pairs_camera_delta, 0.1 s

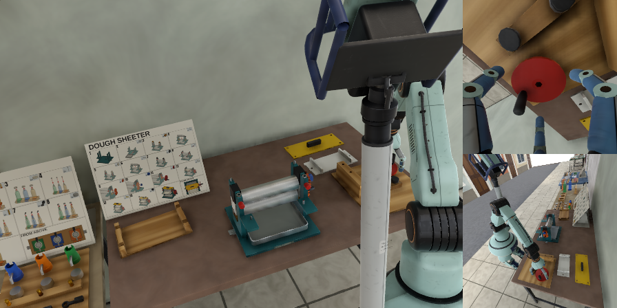R 597 27 1454, 13 74 66, -70 -40 59, 121, tips 0 -71 146, 53 31 146, -63 37 147. Base. Camera 978, -10 -82 -57

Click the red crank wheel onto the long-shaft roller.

position x=-3 y=-17 z=-16 rotation rx=-0.2 ry=+0.0 rz=+0.0 grip=+1 thumb thumb_x=+0 thumb_y=+0 thumb_z=+0 index index_x=+0 index_y=+0 index_z=+0 middle middle_x=+0 middle_y=+0 middle_z=+0
